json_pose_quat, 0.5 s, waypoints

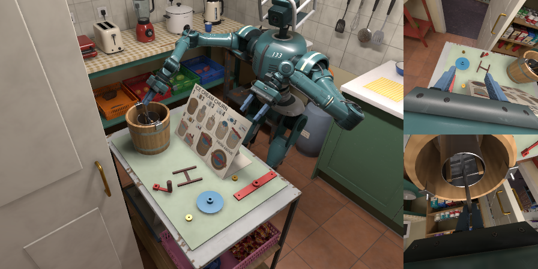R 706 -194 1088, 73 -1 -69, 1 100 0, 7. L 481 263 1192, 76 -2 -65, -2 -100 0, 67. Base. Camera 1156 876 1835, -45 -62 -64, -81 59 0
{"right": {"position": [0.706, -0.194, 1.088], "rotation": [0.397, 0.006, 0.918, -0.002], "gripper": 0.007}, "left": {"position": [0.481, 0.263, 1.192], "rotation": [0.006, 0.909, -0.008, 0.418], "gripper": 0.067}, "base": [0.000, 0.000, 0.000]}

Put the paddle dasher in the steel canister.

{"right": {"position": [0.706, -0.195, 1.079], "gripper": 0.000}, "left": {"position": [0.480, 0.263, 1.193]}}
